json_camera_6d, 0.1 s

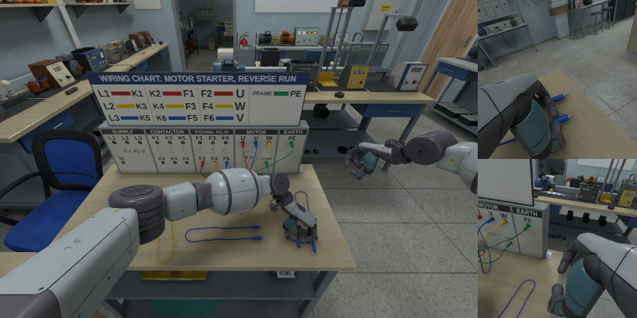R 411 45 760, -42 70 58, 8 -61 79, 12, tips 24 35 133, 26 81 135, 8 54 93. L 228 314 770, -5 94 35, -99 -10 13, 1, tips 25 -41 133, 27 -70 136, 9 -54 93. Base. Head 0 38. Camera 1520, 0 -79 -62
{"right": {"position": [0.411, 0.045, 0.760], "rotation": [-0.903, -0.379, -0.203, 0.079, -0.610, 0.788], "gripper": 0.012, "thumb": [0.024, 0.035, 0.133], "index": [0.026, 0.081, 0.135], "middle": [0.008, 0.054, 0.093]}, "left": {"position": [0.228, 0.314, 0.770], "rotation": [-0.155, 0.335, -0.929, -0.987, -0.099, 0.129], "gripper": 0.001, "thumb": [0.025, -0.041, 0.133], "index": [0.027, -0.070, 0.136], "middle": [0.009, -0.054, 0.093]}, "base": [0.000, 0.000, 0.000], "head": [-0.001, 0.663]}

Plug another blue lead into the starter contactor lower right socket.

{"right": {"position": [0.411, 0.045, 0.760], "rotation": [-0.903, -0.380, -0.203, 0.080, -0.610, 0.788], "gripper": 0.013, "thumb": [0.024, 0.035, 0.133], "index": [0.026, 0.081, 0.135], "middle": [0.008, 0.054, 0.093]}, "left": {"position": [0.228, 0.316, 0.771], "rotation": [-0.156, 0.334, -0.930, -0.987, -0.098, 0.130], "gripper": 0.000, "thumb": [0.025, -0.046, 0.131], "index": [0.028, -0.065, 0.133], "middle": [0.009, -0.054, 0.091]}, "base": [0.000, 0.000, 0.000], "head": [-0.001, 0.663]}
